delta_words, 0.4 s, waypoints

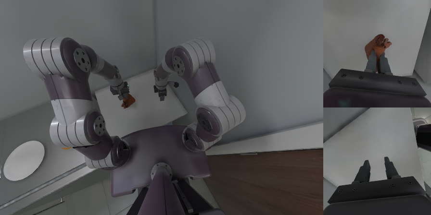R -1 642 389, 0 100 1, 17 1 -98, 42. L -240 614 365, 0 100 -1, -98 0 -18, 11. Base. Camera 920, 0 90 43, 100 0 0

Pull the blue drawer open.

R right 0 tipaway 0 L right 0 tipaway 0 close 4 B493499503
